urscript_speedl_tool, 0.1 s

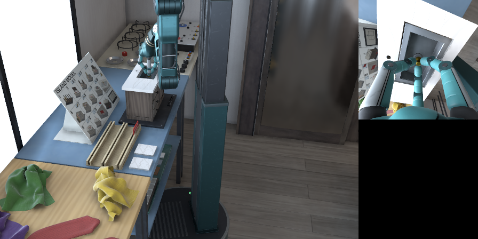R -142 921 1875, 0 100 0, 92 0 -39, 11, tips 0 -14 152, 13 7 152, -12 7 152. Base. Camera 1120, 1 54 84, 100 -1 0

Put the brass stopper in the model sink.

speedl(in_tool([0.000, 0.000, -0.063, 0.00, 0.00, 0.00]), a=5)
rq_move(235)
set_thumb([0.000, 0.000, 0.000])
set_index([0.000, 0.000, 0.000])
set_middle([-0.010, 0.003, 0.000])
set_base([0.000, 0.000, 0.00])
